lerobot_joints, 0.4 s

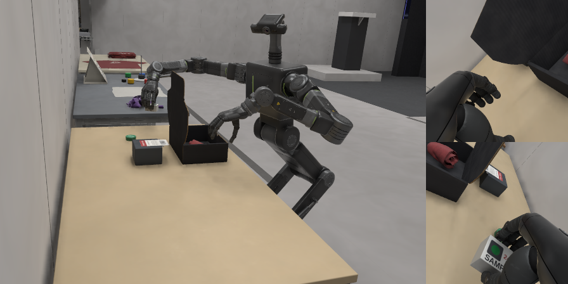R joints 99 74 -96 88 128 -56 -55, 509 -361 128, 10 14 -98, 55 82 17, 40, tips 16 17 124, 20 72 125, 3 72 125, -13 71 121, -28 69 109. L joints 46 66 -26 115 75 -63 6, 500 287 153, 18 -10 -98, -85 49 -21, 60, tips 15 -9 124, 21 -85 126, 4 -84 125, -12 -85 121, -27 -86 110. Torso joints 233. Base. Camera 1296 1472 594, -51 -80 -31, -85 52 5
{"right_j1.pos": 99.5, "right_j2.pos": 74.3, "right_j3.pos": -96.1, "right_j4.pos": 87.8, "right_j5.pos": 128.1, "right_j6.pos": -55.5, "right_j7.pos": -55.3, "right_grip.pos": 41, "right_thumb_x.pos": 15.7, "right_thumb_y.pos": 17.5, "right_thumb_z.pos": 124.2, "right_index_x.pos": 20.5, "right_index_y.pos": 72.4, "right_index_z.pos": 125.2, "right_middle_x.pos": 3.3, "right_middle_y.pos": 71.6, "right_middle_z.pos": 125.0, "right_ring_x.pos": -13.0, "right_ring_y.pos": 71.4, "right_ring_z.pos": 121.3, "right_little_x.pos": -27.6, "right_little_y.pos": 68.5, "right_little_z.pos": 109.4, "left_j1.pos": 45.6, "left_j2.pos": 66.5, "left_j3.pos": -26.4, "left_j4.pos": 114.5, "left_j5.pos": 74.7, "left_j6.pos": -62.7, "left_j7.pos": 5.9, "left_grip.pos": 63, "left_thumb_x.pos": 14.9, "left_thumb_y.pos": -9.1, "left_thumb_z.pos": 124.4, "left_index_x.pos": 21.1, "left_index_y.pos": -84.5, "left_index_z.pos": 125.6, "left_middle_x.pos": 4.1, "left_middle_y.pos": -84.1, "left_middle_z.pos": 125.3, "left_ring_x.pos": -12.2, "left_ring_y.pos": -84.5, "left_ring_z.pos": 121.4, "left_little_x.pos": -27.3, "left_little_y.pos": -86.4, "left_little_z.pos": 109.6, "t1.pos": 233.3, "forward.pos": 0.0, "left.pos": 0.0, "turn_left.pos": 0.0}

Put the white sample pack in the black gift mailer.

{"right_j1.pos": 108.3, "right_j2.pos": 86.2, "right_j3.pos": -91.1, "right_j4.pos": 109.8, "right_j5.pos": 116.0, "right_j6.pos": -58.2, "right_j7.pos": -28.7, "right_grip.pos": 26, "right_thumb_x.pos": 14.7, "right_thumb_y.pos": 40.5, "right_thumb_z.pos": 119.2, "right_index_x.pos": 20.1, "right_index_y.pos": 60.8, "right_index_z.pos": 122.1, "right_middle_x.pos": 3.7, "right_middle_y.pos": 64.4, "right_middle_z.pos": 123.0, "right_ring_x.pos": -12.8, "right_ring_y.pos": 68.1, "right_ring_z.pos": 120.6, "right_little_x.pos": -27.5, "right_little_y.pos": 68.4, "right_little_z.pos": 109.4, "left_j1.pos": 45.7, "left_j2.pos": 66.4, "left_j3.pos": -26.4, "left_j4.pos": 114.4, "left_j5.pos": 74.6, "left_j6.pos": -62.7, "left_j7.pos": 5.9, "left_grip.pos": 63, "left_thumb_x.pos": 15.1, "left_thumb_y.pos": -8.6, "left_thumb_z.pos": 124.4, "left_index_x.pos": 21.2, "left_index_y.pos": -84.6, "left_index_z.pos": 125.8, "left_middle_x.pos": 4.0, "left_middle_y.pos": -84.2, "left_middle_z.pos": 125.2, "left_ring_x.pos": -12.2, "left_ring_y.pos": -84.6, "left_ring_z.pos": 121.4, "left_little_x.pos": -27.2, "left_little_y.pos": -86.4, "left_little_z.pos": 109.6, "t1.pos": 233.3, "forward.pos": 0.0, "left.pos": 0.0, "turn_left.pos": 0.0}
